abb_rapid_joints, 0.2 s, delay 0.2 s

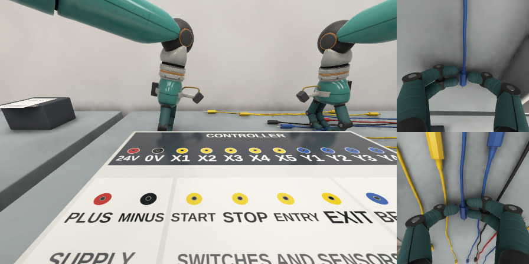R joints 97 57 -84 61 85 -79 23, 630 -359 802, 2 -20 -98, 100 7 1, 13, tips 0 -16 130, 12 14 131, -12 14 131. L joints 106 29 -89 56 91 -86 53, 597 93 803, -5 20 -98, -100 -7 4, 14, tips 0 16 130, 12 -15 131, -12 -15 131. Torso joints 419. Base. Head 0 23. Camera 194 0 986, 92 0 -39, 0 -100 0
T_ROB_R: MoveAbsJ [96.6,57.5,-83.6,61.2,85.3,-79.2,22.8], vmax, fine, tool0;
T_ROB_R: g_MoveTo 12.8;
T_ROB_R: Set_thumb [0.0,-15.6,129.7];
T_ROB_R: Set_index [11.5,14.3,130.5];
T_ROB_R: Set_middle [-11.5,14.3,130.7];
T_ROB_L: MoveAbsJ [106.5,29.2,-88.6,56.0,91.4,-86.4,53.3], vmax, fine, tool0;
T_ROB_L: g_MoveTo 14.2;
T_ROB_L: Set_thumb [0.0,16.1,129.5];
T_ROB_L: Set_index [11.5,-15.4,130.6];
T_ROB_L: Set_middle [-11.5,-14.9,130.6];
Set_torso [419.0];
Set_base [0.0,0.0,0.0];
Set_head [0.0,23.0];

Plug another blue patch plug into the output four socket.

T_ROB_R: MoveAbsJ [96.6,57.4,-83.6,61.2,85.3,-79.2,22.9], vmax, fine, tool0;
T_ROB_R: g_MoveTo 7.6;
T_ROB_R: Set_thumb [0.0,-15.4,129.9];
T_ROB_R: Set_index [11.5,6.6,130.7];
T_ROB_R: Set_middle [-11.5,12.5,129.9];
T_ROB_L: MoveAbsJ [106.5,29.1,-88.6,55.9,91.4,-86.4,53.3], vmax, fine, tool0;
T_ROB_L: g_MoveTo 4.1;
T_ROB_L: Set_thumb [0.0,13.7,129.7];
T_ROB_L: Set_index [11.5,-7.6,130.7];
T_ROB_L: Set_middle [-11.5,-9.7,130.3];
